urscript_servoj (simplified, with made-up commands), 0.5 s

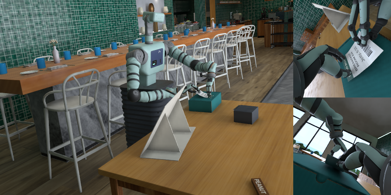R joints 21 42 -54 116 -51 -54 130, 477 -98 118, 77 41 -49, 56 -7 82, 0, tips 13 33 104, 17 41 105, 3 43 105. L joints 67 9 -41 61 83 -77 -10, 556 -90 99, 5 1 -100, -23 97 0, 36, tips 13 -15 104, 18 -64 105, 3 -64 105. Torso joints 250. Base. Camera 1269 -1925 642, -54 80 -26, 84 54 -10
right: servoj([0.3613, 0.7405, -0.9372, 2.0283, -0.8964, -0.9422, 2.2697])
right: rq_move(255)
right: set_thumb([0.013, 0.033, 0.104])
right: set_index([0.017, 0.041, 0.105])
right: set_middle([0.003, 0.043, 0.105])
left: servoj([1.1634, 0.1587, -0.7198, 1.0595, 1.4547, -1.3388, -0.1733])
left: rq_move(140)
left: set_thumb([0.013, -0.015, 0.104])
left: set_index([0.018, -0.064, 0.105])
left: set_middle([0.003, -0.064, 0.105])
set_torso([0.250])
set_base([0.000, 0.000, 0.0000])

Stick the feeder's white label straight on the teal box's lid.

right: servoj([0.3634, 0.7348, -0.9356, 2.0205, -0.8944, -0.9428, 2.2692])
right: set_thumb([0.016, 0.043, 0.100])
right: set_index([0.017, 0.037, 0.102])
right: set_middle([0.003, 0.042, 0.104])
left: servoj([1.1536, 0.1457, -0.7208, 1.0249, 1.4437, -1.3121, -0.2113])
left: rq_move(139)
set_base([0.000, 0.000, 0.0001])
